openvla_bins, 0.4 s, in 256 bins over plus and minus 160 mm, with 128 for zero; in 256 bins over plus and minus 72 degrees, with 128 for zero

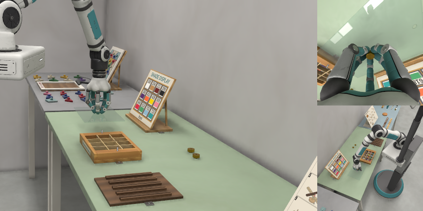R -268 21 1938, -6 97 22, 93 -3 37, 16, tips 0 -15 146, 15 -5 146, 10 13 147, -9 13 146, -15 -5 147. Base. Camera 1394, 6 -98 -21

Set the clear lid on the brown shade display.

149 145 54 128 128 128 2 128 128 128 128 128 128 128 128 128 128 128 128 128 128 128 128 128 128
